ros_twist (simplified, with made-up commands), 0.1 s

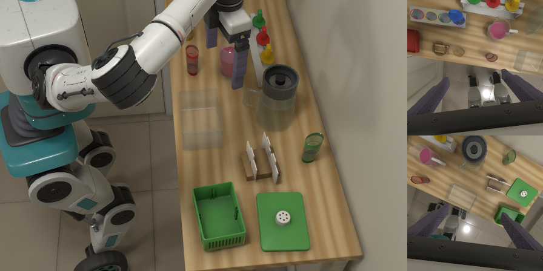R 409 -306 321, 0 0 -100, 0 -100 0, 128. L 437 64 288, 0 0 -100, 0 -100 0, 128. Base. Camera 53 -1018 1118, 24 55 -80, 92 -39 0

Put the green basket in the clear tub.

right_twist: {linear: {x: -0.010, y: -0.015, z: -0.003}, angular: {x: 0.00, y: 0.00, z: 0.00}}
right_gripper: {position: 0.128}
left_twist: {linear: {x: 0.000, y: 0.000, z: 0.000}, angular: {x: 0.00, y: 0.00, z: 0.00}}
left_gripper: {position: 0.128}
cmd_vel: {linear: {x: 0.005, y: -0.003}, angular: {z: 0.00}}
